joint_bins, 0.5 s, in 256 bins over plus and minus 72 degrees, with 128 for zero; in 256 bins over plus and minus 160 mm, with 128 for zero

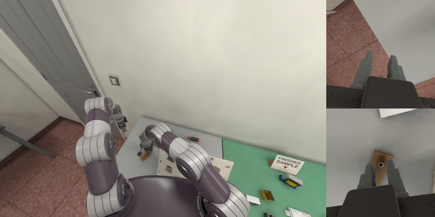R joints -46 65 25 61 0 29 59, 384 148 41, 0 0 -100, -22 -98 0, 26. L joints 21 43 26 74 0 37 -76, 494 352 171, 0 0 -100, -82 -57 0, 31. Torso joints 827. Base. Camera 24 8 905, 70 4 -71, 6 -100 0

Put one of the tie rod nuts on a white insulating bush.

128 132 128 125 128 127 128 70 128 128 128 128 128 128 128 83 128 128 128 128
